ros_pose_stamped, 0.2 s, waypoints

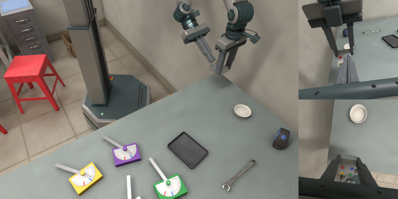R 625 -454 127, 0 1 -100, -81 -58 0, 50. L 576 -411 147, 51 -70 -50, -81 -59 1, 1. Camera 334 -1219 769, -4 67 -74, 100 4 -2
right_pose: {position: {x: 0.6248, y: -0.4536, z: 0.1272}, orientation: {x: -0.889, y: 0.457, z: 0.002, w: 0.002}}
right_gripper: {position: 0.0496}
left_pose: {position: {x: 0.5758, y: -0.4109, z: 0.1473}, orientation: {x: 0.773, y: -0.390, z: 0.445, w: 0.229}}
left_gripper: {position: 0.0011}

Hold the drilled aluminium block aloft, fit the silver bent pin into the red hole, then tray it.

right_pose: {position: {x: 0.6250, y: -0.4536, z: 0.1275}, orientation: {x: -0.891, y: 0.455, z: 0.002, w: -0.001}}
right_gripper: {position: 0.0396}
left_pose: {position: {x: 0.5743, y: -0.4076, z: 0.1606}, orientation: {x: 0.775, y: -0.391, z: 0.442, w: 0.226}}
left_gripper: {position: 0.0002}
